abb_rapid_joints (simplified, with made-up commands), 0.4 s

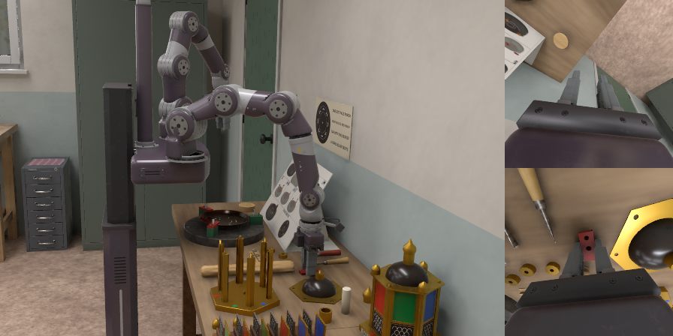R joints 31 61 20 85 0 14 144, 405 -398 835, 0 0 -100, 8 -100 0, 24. L joints 41 -5 12 130 1 37 -12, 269 363 1158, 8 6 -100, -48 87 1, 34. Torso joints 822. Base. Camera -101 -1813 1470, 22 95 -22, 98 -22 3
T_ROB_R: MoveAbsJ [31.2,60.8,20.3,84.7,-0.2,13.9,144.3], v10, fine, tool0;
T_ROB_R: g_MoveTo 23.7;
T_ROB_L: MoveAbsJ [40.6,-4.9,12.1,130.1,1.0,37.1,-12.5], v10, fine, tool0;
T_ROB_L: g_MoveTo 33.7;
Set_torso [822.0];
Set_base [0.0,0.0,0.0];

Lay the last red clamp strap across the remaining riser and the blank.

T_ROB_R: MoveAbsJ [28.8,52.0,22.1,92.5,0.4,12.8,125.5], v150, fine, tool0;
T_ROB_R: g_MoveTo 0.0;
Set_base [-0.2,-0.1,0.0];
